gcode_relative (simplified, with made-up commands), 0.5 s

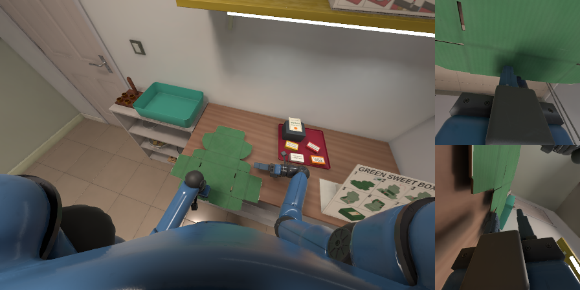R 463 -193 926, 24 95 -18, -47 28 84, 40. L 302 94 867, -1 -6 -100, -26 -96 6, 0. Base. Camera 100 4 1661, 55 3 -83, 5 -100 0

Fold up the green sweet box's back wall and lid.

T1 G91 G1 X4.7 Y-4.4 Z5.5 A12.8 B4.8 C-5.0 S40.0
T2 G91 G1 X3.5 Y-0.9 Z-15.9 A0.0 B0.0 C0.0 S0.3
